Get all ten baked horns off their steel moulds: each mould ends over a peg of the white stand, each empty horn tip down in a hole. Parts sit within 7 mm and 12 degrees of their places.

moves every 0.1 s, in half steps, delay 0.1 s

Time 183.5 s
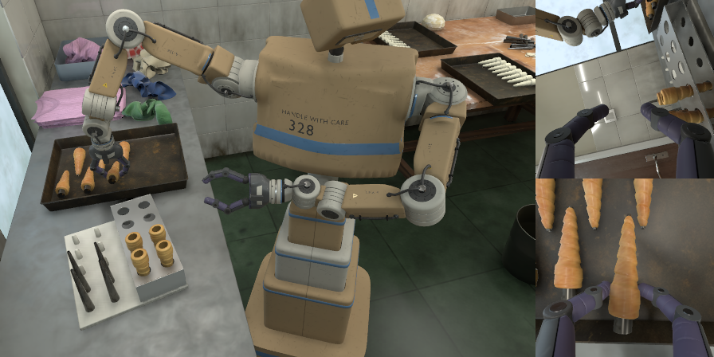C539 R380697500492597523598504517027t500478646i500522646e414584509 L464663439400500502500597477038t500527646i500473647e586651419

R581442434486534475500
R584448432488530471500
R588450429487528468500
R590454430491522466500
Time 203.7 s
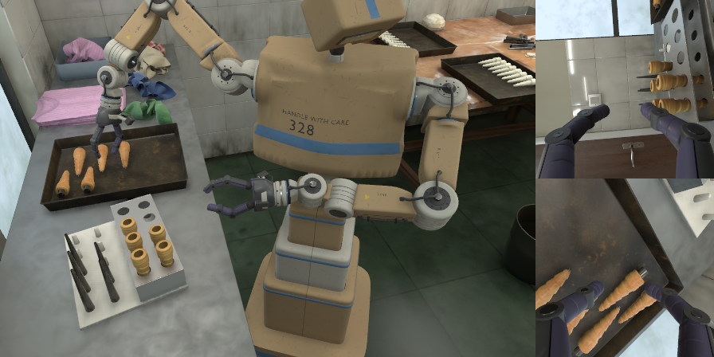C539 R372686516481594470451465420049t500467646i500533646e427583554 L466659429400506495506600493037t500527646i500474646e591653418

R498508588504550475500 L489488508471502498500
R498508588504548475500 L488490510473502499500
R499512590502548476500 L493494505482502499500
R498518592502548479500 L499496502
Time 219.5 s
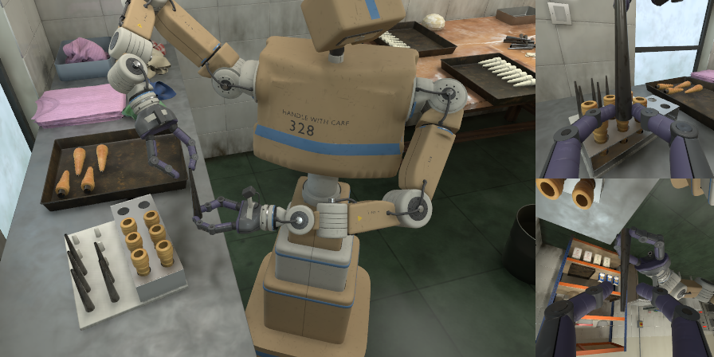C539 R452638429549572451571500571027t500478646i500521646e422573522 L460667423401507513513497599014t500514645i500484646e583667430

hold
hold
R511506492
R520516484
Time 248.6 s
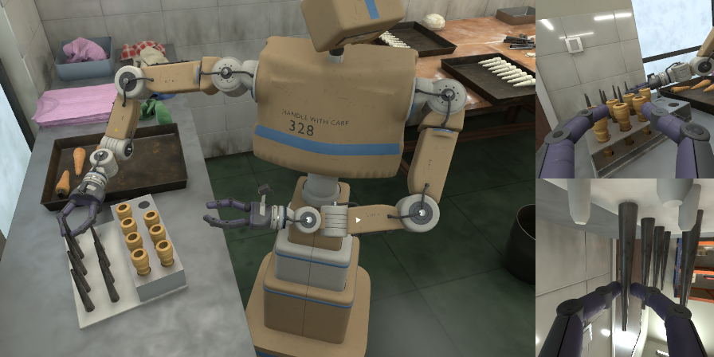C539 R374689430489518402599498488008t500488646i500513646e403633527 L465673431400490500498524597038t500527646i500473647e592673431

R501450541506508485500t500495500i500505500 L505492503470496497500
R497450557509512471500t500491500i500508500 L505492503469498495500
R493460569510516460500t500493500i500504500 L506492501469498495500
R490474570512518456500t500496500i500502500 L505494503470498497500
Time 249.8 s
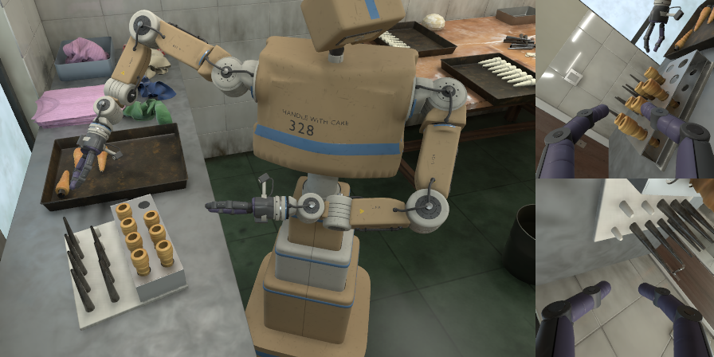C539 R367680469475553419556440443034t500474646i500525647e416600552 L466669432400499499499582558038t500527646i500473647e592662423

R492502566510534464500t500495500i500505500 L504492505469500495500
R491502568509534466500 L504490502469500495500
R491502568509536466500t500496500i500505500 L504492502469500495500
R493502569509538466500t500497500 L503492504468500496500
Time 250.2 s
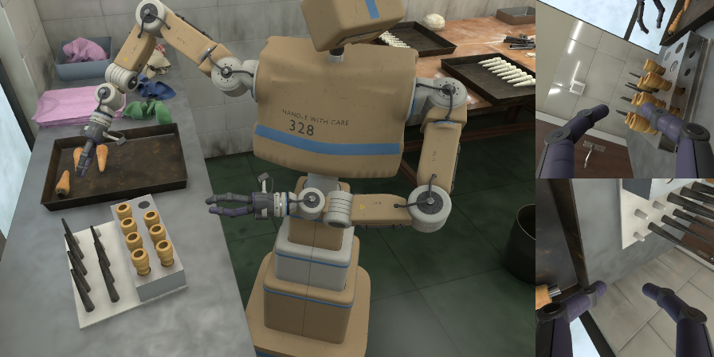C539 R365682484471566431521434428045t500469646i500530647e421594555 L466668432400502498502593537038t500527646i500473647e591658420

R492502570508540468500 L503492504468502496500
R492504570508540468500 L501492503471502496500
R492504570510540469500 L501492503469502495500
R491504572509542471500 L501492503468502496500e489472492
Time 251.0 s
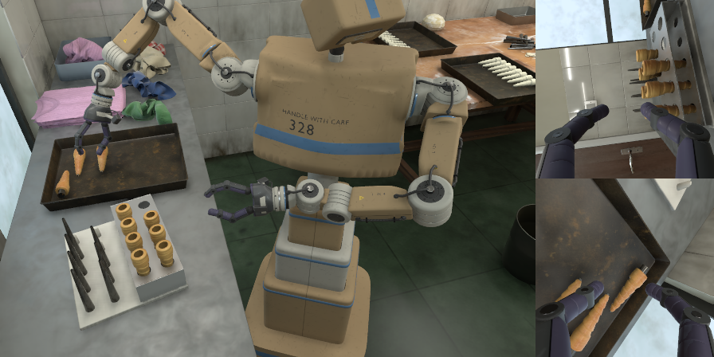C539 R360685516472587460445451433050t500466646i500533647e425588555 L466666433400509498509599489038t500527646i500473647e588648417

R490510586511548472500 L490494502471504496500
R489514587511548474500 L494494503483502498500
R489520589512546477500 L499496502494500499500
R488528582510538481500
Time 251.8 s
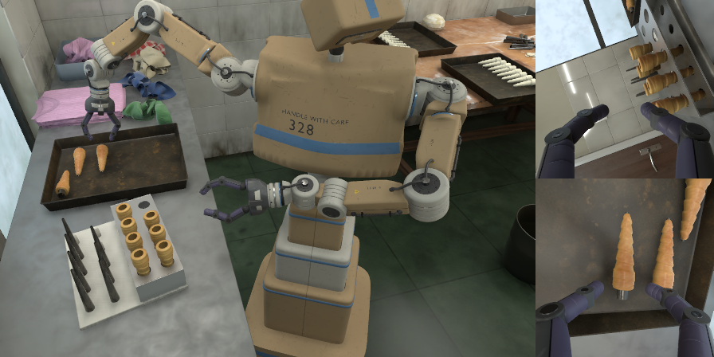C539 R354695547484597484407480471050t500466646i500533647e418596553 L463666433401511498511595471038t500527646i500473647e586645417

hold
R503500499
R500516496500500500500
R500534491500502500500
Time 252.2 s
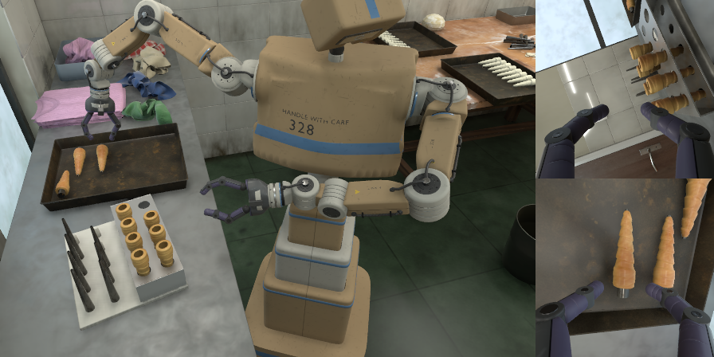C539 R355695547483597485407479471050t500466646i500533647e417597553 L463666433401511498511595471038t500527646i500473647e586645417

R497546489
R495546493
R496540495
R497530496
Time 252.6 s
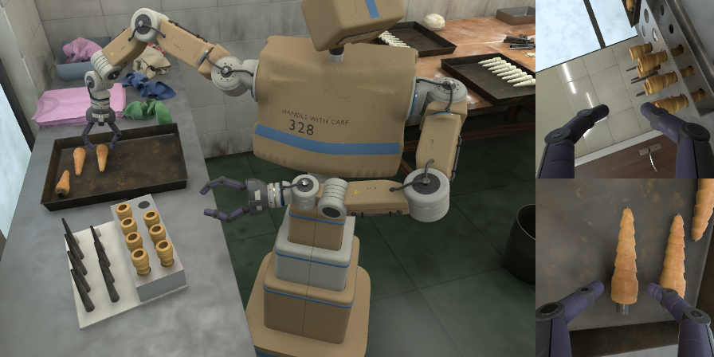C539 R353706545483597485406480472050t500466646i500533647e414605552 L463666433401511498511595471038t500527646i500473647e586645417

R499514497
Rt500505500i500495500
hold
Rt500505500i500495500
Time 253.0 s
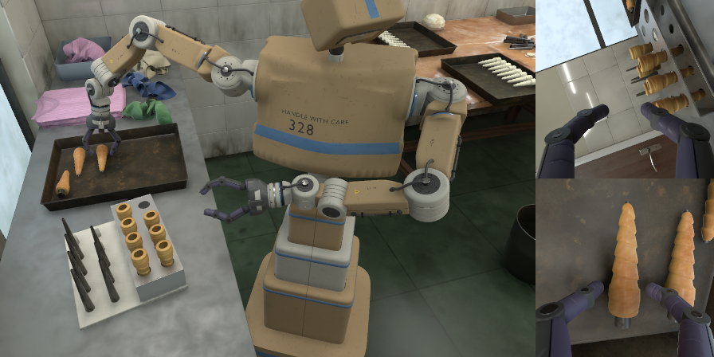C539 R353709545483597485406480471046t500469646i500531647e413606551 L463666433401511498511595471038t500527646i500473647e586645417

Rt500505500i500495500
Rt500505500i500495500
Rt500505500i500495500
Rt500505500i500495500
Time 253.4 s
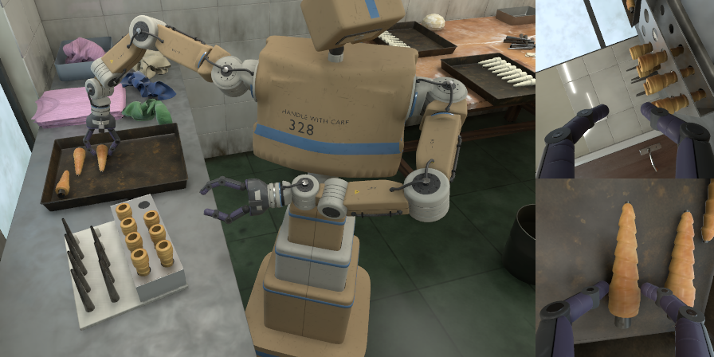C539 R353709545483597485406480471034t500475646i500525647e413606551 L463666433401511498511595471038t500527646i500473647e586645417

Rt500501500i500495500
Rt500503499i500495499
Rt500506498i500491497
R504492500t500507498
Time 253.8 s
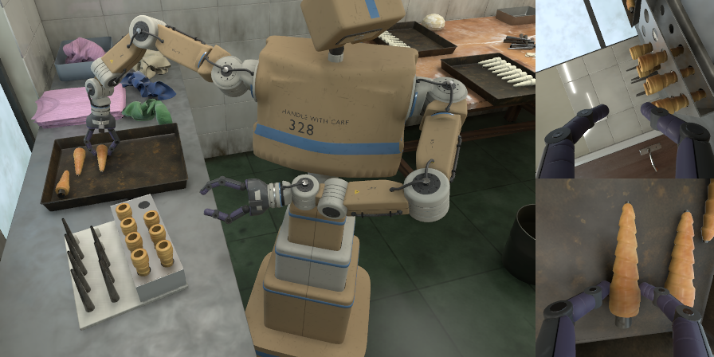C539 R353709545483597485406479471030t500476646i500523647e413606551 L463666433401511498511595471038t500527646i500473647e586645417

R515466492500496500500t500508498i500491497
R527438478498488499500
R542428455496476498500e523438494
R550432432496464500500t500506498
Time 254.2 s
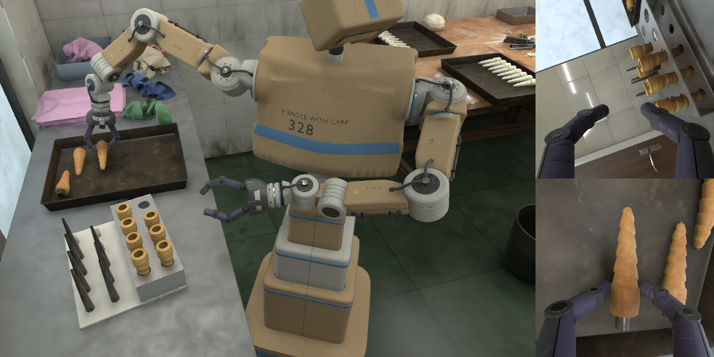C539 R356701541484597483408479466027t500478646i500522646e417596552 L463666433401511498511595471038t500527646i500473647e586646417

R557444419495454502500
R561454412493448501500
R561462412491446500500
R562466413491444500500
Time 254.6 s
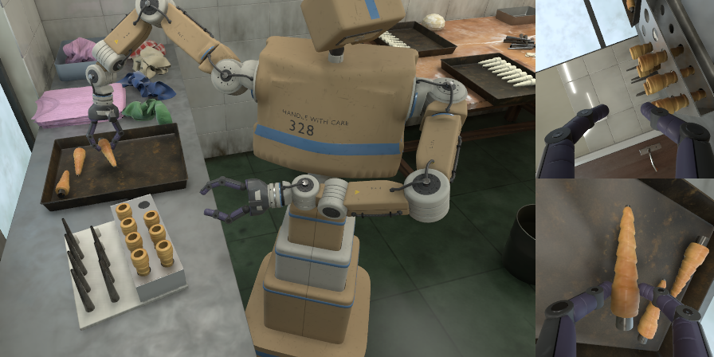C539 R369690523491597476426477437026t500479646i500522646e423585549 L463666433401511498511595471038t500527646i500473647e586646417

R562470418490442502500
R564472419487440502500
R562474422487440502500
R560478426488442501500e495488475
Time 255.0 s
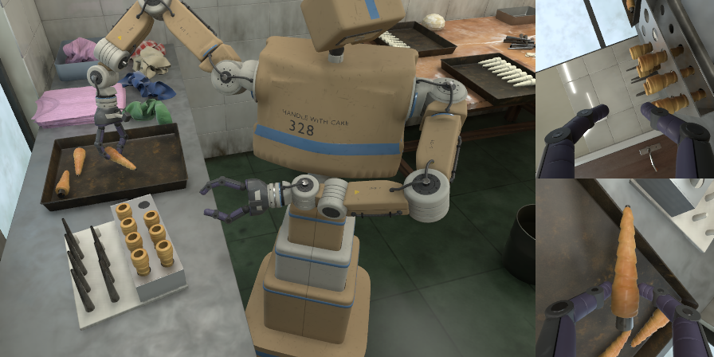C539 R382684504502595467460471413026t500479646i500522646e424581546 L463666433401511498511595471038t500527646i500473647e586646417

R560480426486440501500e490490472
R559480432486442501500e490496476
R561480433486442501500e488500476
R560482435486440501500e486502472
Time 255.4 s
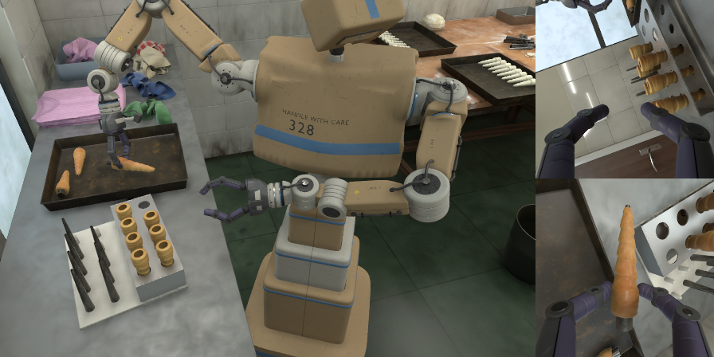C539 R396680488516591463502462407025t500479645i500521646e423578540 L463666433401511498511595471038t500527646i500473647e586646417

R558482438484442500500e483504468
R559482441484442500500
R558484443484442500500
R560484444483442498500
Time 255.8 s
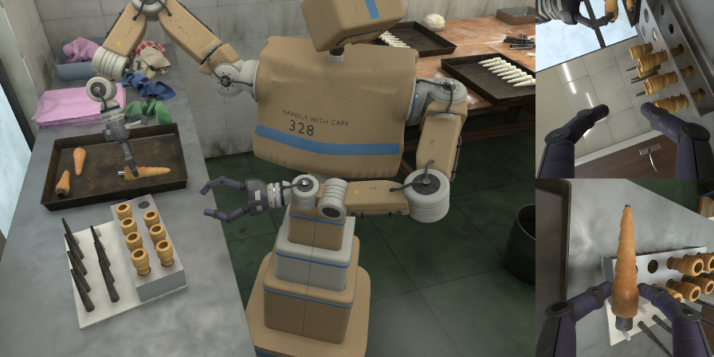C539 R409677474532588464541453422025t500479645i500521646e420579533 L463666433401511498511595471038t500527646i500473647e586645417

R560484444483444498500
R558486447483446498500
R559486450481446497500
R560484451482446495500
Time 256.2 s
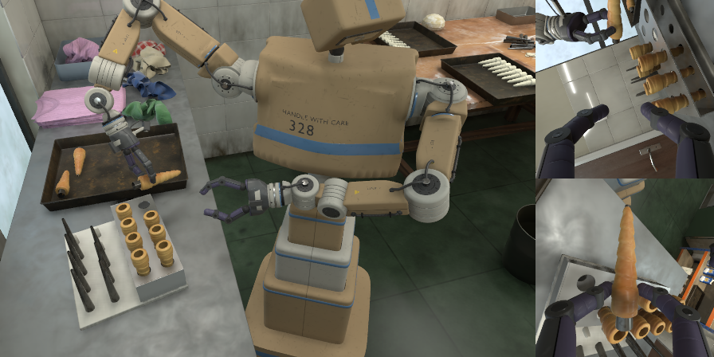C539 R422674461548583471568444453025t500479645i500521646e416581523 L463666433401511498511595471038t500527646i500473647e586645417

R562484452482448495500e492506434
R564486453482448495500
R566484454483448493500
R568484453486448492500
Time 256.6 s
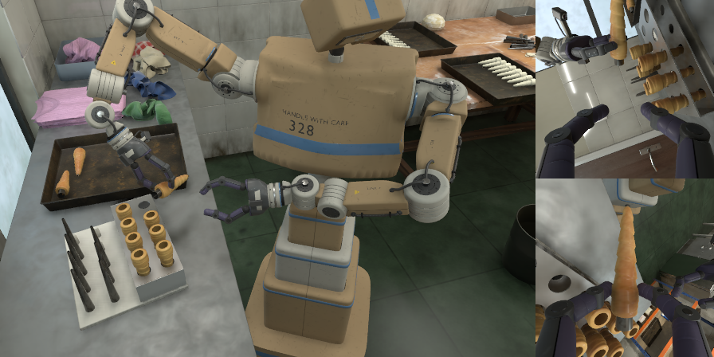C539 R435671451561578484578438490025t500479645i500521646e416581509 L463666433401511498511595471038t500527646i500473647e586645417

R570482454488452493500
R567484459489460494500
R544488478495478497500
R517494493
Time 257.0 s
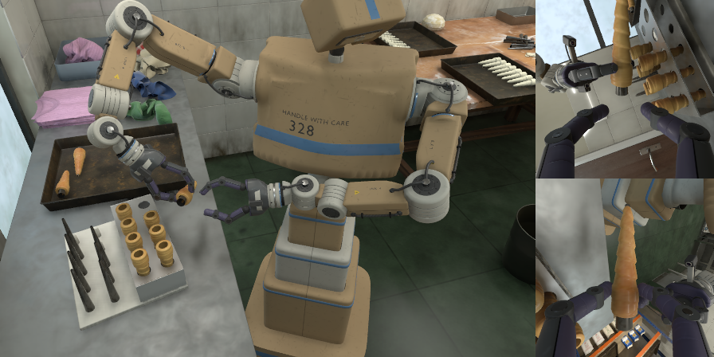C539 R450669442567574499573434521025t500479645i500521646e418582495 L463666432401511498511595471038t500527646i500473647e586645417

R504496502498500499500
hold
hold
hold
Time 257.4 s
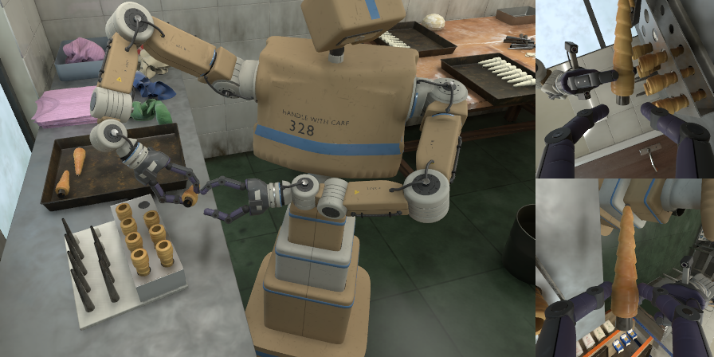C539 R450669441568574500572434522025t500479645i500521646e418583495 L463666433401511498511595471038t500527646i500473647e586645417

L491494500493504501500
R503496504 L478492499487508502500
L470496502490506502500e468488510
L470500502
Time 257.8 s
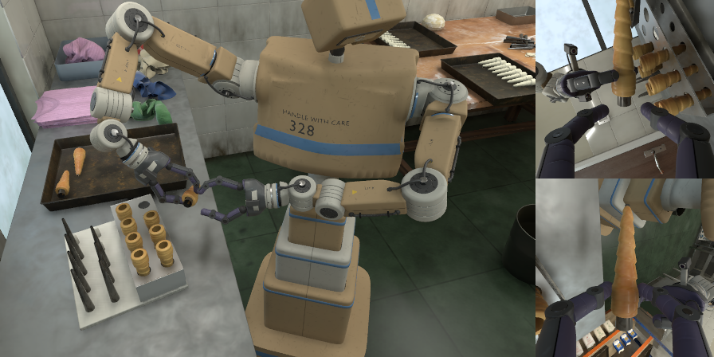C539 R450668441567574499572434522025t500479645i500521646e418583495 L460665432401510501509594466038t500527646i500473647e582644418

L471498503
L474498502
L486498501
Lt500494500i500505500
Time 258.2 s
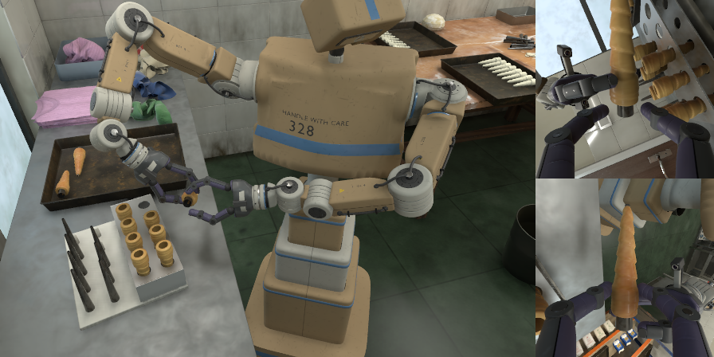C539 R450668441567574499572434522025t500479645i500521646e418583495 L453666432401510501509593465038t500527646i500473647e577644420

hold
Lt500494500i500505500
Lt500494500i500505500
Lt500494500i500505500
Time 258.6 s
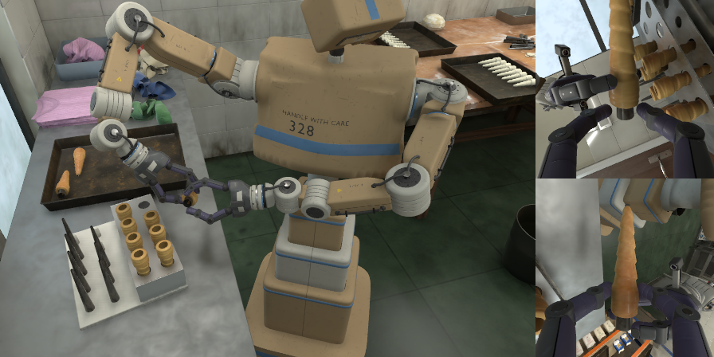C539 R450668441567574499572434522025t500479645i500521646e418583495 L453666432401510501509593465026t500521646i500478647e577644420

Lt500494500i500505500
Lt500494500i500505500
Lt500498499i500501499
Lt500494497i500510496
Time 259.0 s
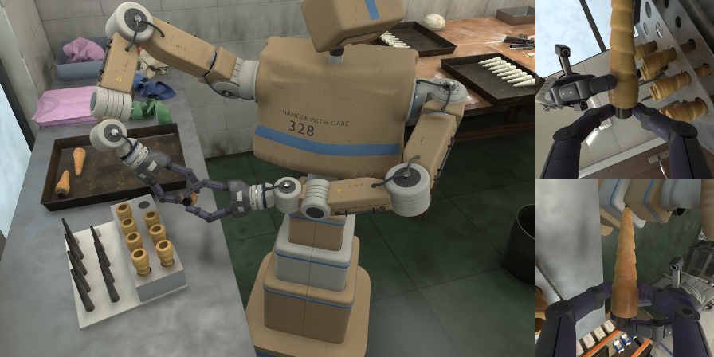C539 R450668441567574499572434522025t500479645i500521646e418583495 L453666432401510501509593465017t500515647i500481647e577644420

Lt500489494i500519492
R503498504 L503496499t500485493i500523490
R503500511 L503492490
R503504520 L503486477
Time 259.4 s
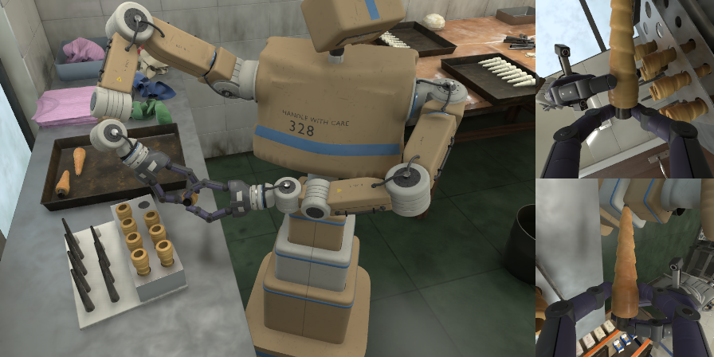C539 R450669442567574499572434522025t500480645i500521646e418582496 L453666432401510501509593465015t500514645i500483646e577644420

R504508531 L502480458
R502512542 L502474442
R502514551 L504470429
R497516553500502500500 L503470431e497474496
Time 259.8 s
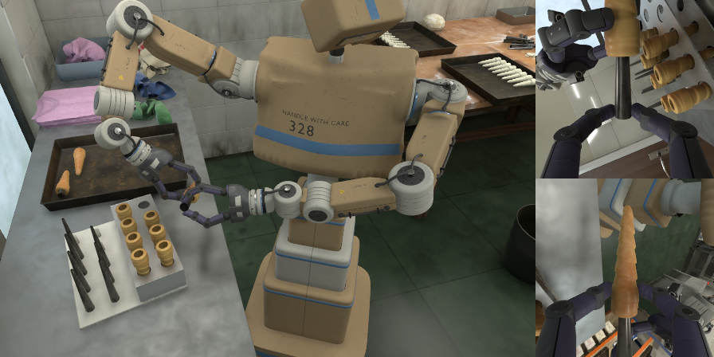C539 R450671449568574499572434522025t500479645i500521646e417581501 L453662421401510501509593465015t500514645i500483646e578641419

R466514538491514500500 L503480456
R432508520482526499500e479518561 L503490486
R422506510477530501500e480522567
R427502504473528504500e485522567 L503496504
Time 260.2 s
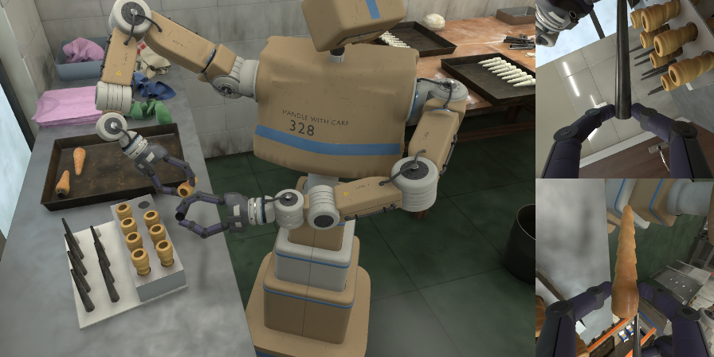C539 R440675455567572483574436518025t500479645i500521646e414584514 L453659413401510501509593465015t500514645i500483646e578638418

R438498501468524508500e489520562
R445496500467522512500e496518559
R453494500466520513500e500512555
R459492501465520518500
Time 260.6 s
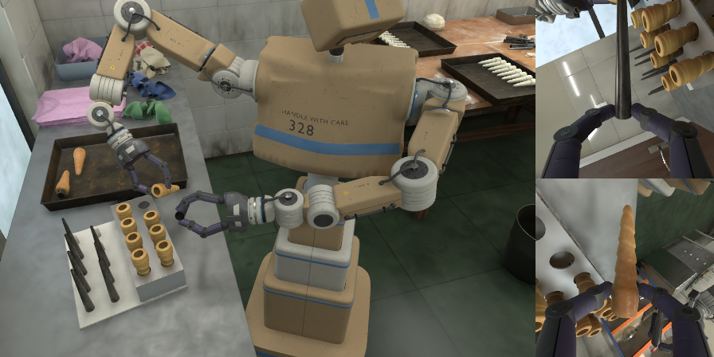C539 R426675454557569455581444518025t500479645i500521646e413587528 L453659413401510501509593465015t500514645i500483646e578638418

R466488500464522521500
R475486500464522521500
R482484499463522523500
R488482501462520525500
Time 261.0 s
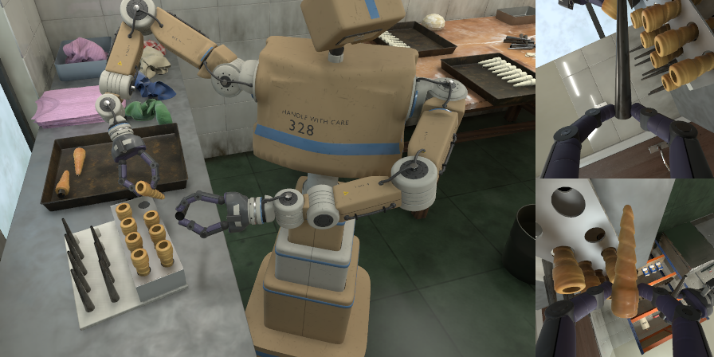C539 R418672453538560429591463518025t500479645i500521646e415588538 L453659413401510501509593465015t500514645i500483646e578638418

R497482501462520525500
R504484502464520524500
R508484502467520523500
R511488501471518521500
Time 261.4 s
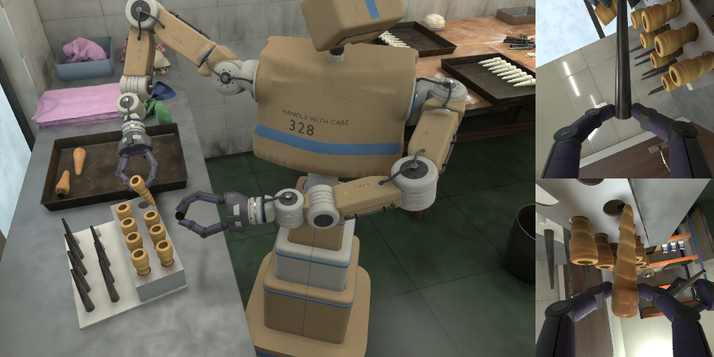C539 R416669453516542411598485510025t500480645i500521646e415592545 L453659413401510501509593465015t500514645i500483646e578638418

R512496502474514518500
R511504501479512514500
R506502501488508510500
hold
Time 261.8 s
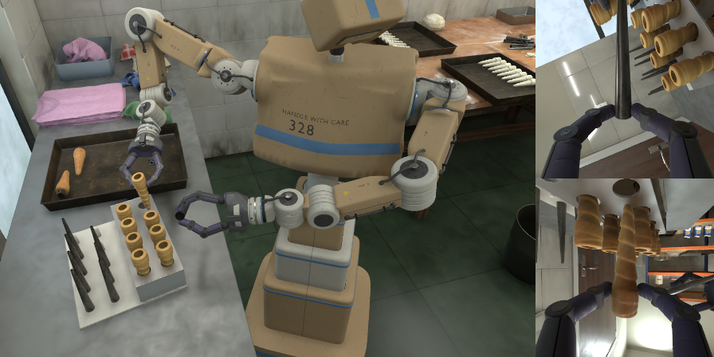C539 R417669452502527404600498501025t500480645i500521646e412601546 L453659413401510501509593465015t500514645i500483646e578638418

hold
hold
R504498502
hold
R504504502496500498500 L504498502507500499500
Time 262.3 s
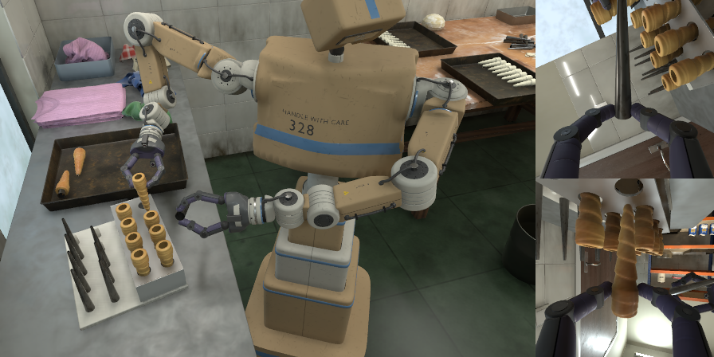C539 R417669452501527404600499501025t500480645i500521646e412601546 L453659413401510501509593465015t500514645i500483646e578638418

R504518502491500500500 L504498505522498501500
R502530501491500500500 L505500507531498501500
R502538501i500491498 L506502510535498503500
R504544502 L507502508535498503500
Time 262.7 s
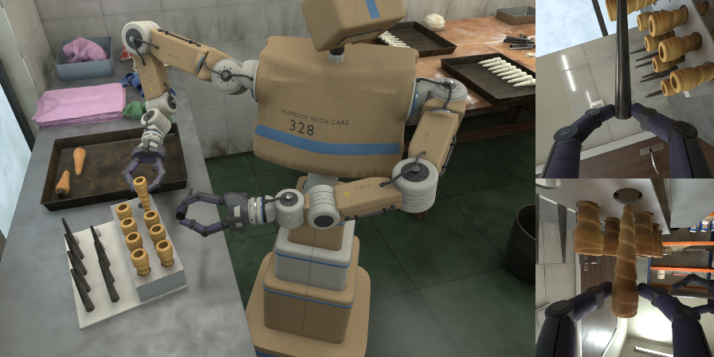C539 R417674452501522402600498501025t500480645i500521646e408610543 L453659414401510502509598482015t500514645i500483646e579642419

R504556502 L507502508536498501500
R504556502 L508502511534498500500
R504542502 L508502511533498502500
R504526502t500502500i500496499 L508502511533498502500e503514504
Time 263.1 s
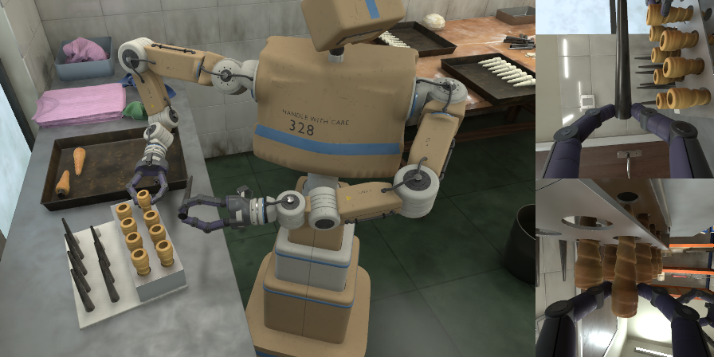C539 R418686452502522402600498501024t500479645i500521646e405622537 L454660416400509502509599508015t500514645i500483646e580646419

Rt500501500i500501500 L508502511533498502500
Rt500498500i500502500 L508502511534498500500
Rt500496500i500504500 L508502511536500501500
Rt500490500i500509500 L506502510535500503500
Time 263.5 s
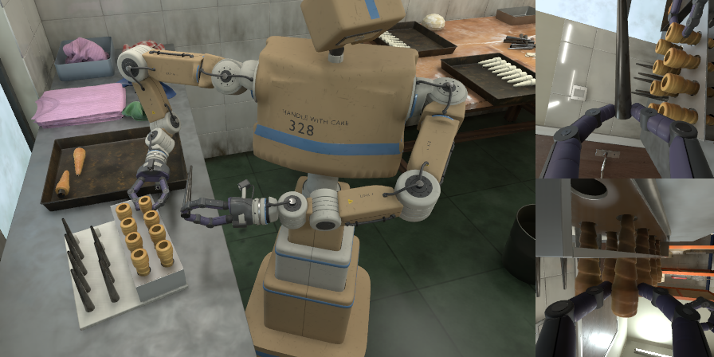C539 R418688452501522402600498501028t500478646i500523647e405623537 L455661418400507503508594534015t500514645i500483646e582650420

Rt500491500 L506504510534498500500
R502480501499496502500 L508504511534498500500
R503450504499492502500 L508502511533500502500
R502424496497486501500 L509502514534500500500
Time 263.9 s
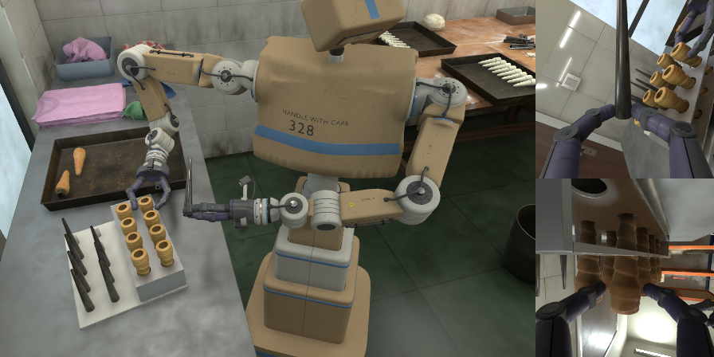C539 R418685452503522402600499503046t500468646i500531647e406618539 L456663420400506504507582557015t500514645i500483646e583655422

R503410481494478499500 L510502512534500500500e501514507
R505408469492470498500 L509502509536500501500e501514507
R507414465494468499500 L506504510534500500500e500516509
R513418464496470500500t500501500i500497500 L505504512534500500500e501518512
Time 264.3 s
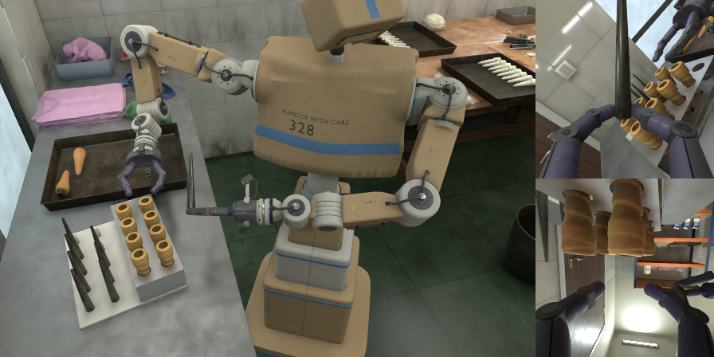C539 R419667447520517404598498520046t500468646i500531647e410606544 L457664422400504505507564576015t500514645i500483646e584659423

R517424464499474502500t500505499i500492498 L507502513534500500500e501518512
R522428467501476503500t500505500i500495500 L509502514534500500500e501518512
R525434470505478503500t500504500i500496500 L508504511534500500500e501518512
R527440476509480505500t500504501i500497501 L508504511534500500500e501518512
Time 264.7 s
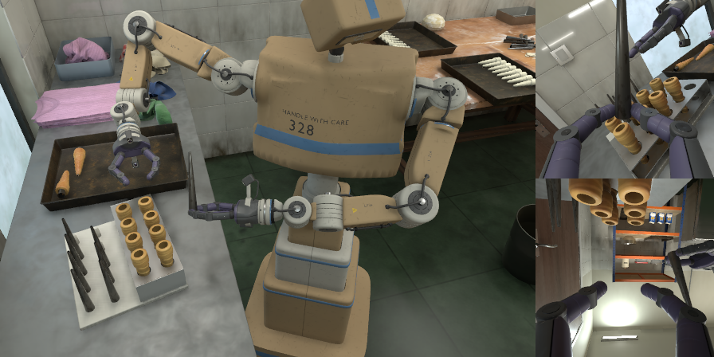C539 R423652440538518409592499539037t500472645i500526646e412601545 L458665424400503506507542590015t500514645i500483646e585663426

R531448480512484507500t500504500i500496500 L508502511534500500500e501518512
R535456485514488508500t500502500i500499500 L508502511532500499500e501516512
R538460489517488511500t500503499i500495499 L507502513532500499500e500516513
R538466493518490512500t500499500i500500501 L507504513533502502500e500516513
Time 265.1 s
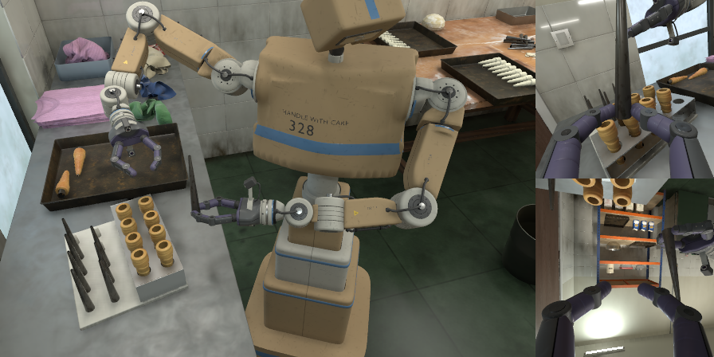C539 R429642435547529417587499549030t500476646i500523646e414594544 L459667426400502506507518598015t500514645i500483646e586667428

R539472496520492513500t500503499i500495499 L508502511534502500500
R541478499524494515500t500506499i500492498 L507502508525500500500
R544480503525494516500t500501500i500497499 L504498505512500499500
R547486505527494517500t500499501i500503501
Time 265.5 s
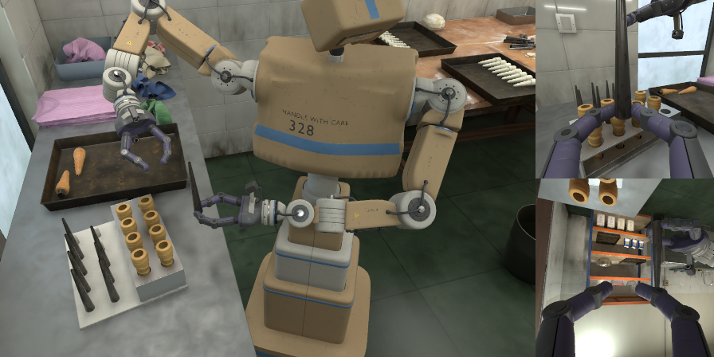C539 R438637435548547426584499554020t500480645i500517645e419584541 L460668428400501507507497600015t500514645i500483646e586670430

R549492506528494520500
R552498501528492520500e527450458 Lt500487495i500523490
R555504495526490519500e517462448
R542504493518490514500e508476455
